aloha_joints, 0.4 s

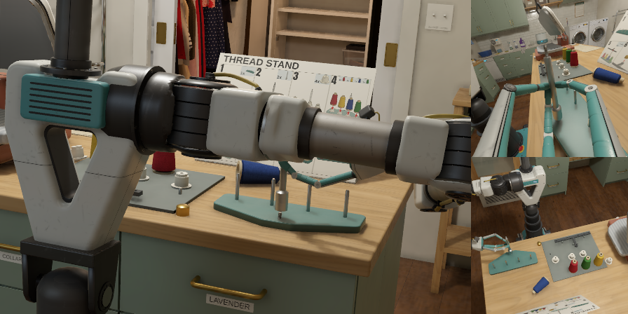R joints 85 98 -104 113 -11 62 -158, 413 -240 1039, 15 97 -20, 72 -24 -65, 6, tips 0 -5 197, 12 12 199, -5 -1 198. Torso joints 296. Base. Camera -1018 -604 1414, 92 30 -25, 32 -94 6
[1.486, 1.703, -1.820, 1.965, -0.184, 1.089, -2.756, 0.03, 0.000, -0.005, 0.197, 0.012, 0.012, 0.199, -0.005, -0.001, 0.198, 0.296, 0.000, 0.000, 0.000]

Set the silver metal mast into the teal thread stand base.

[1.482, 1.702, -1.824, 1.970, -0.183, 1.083, -2.764, 0.15, 0.000, 0.014, 0.189, -0.014, -0.011, 0.185, 0.023, -0.013, 0.183, 0.296, 0.000, 0.000, 0.000]
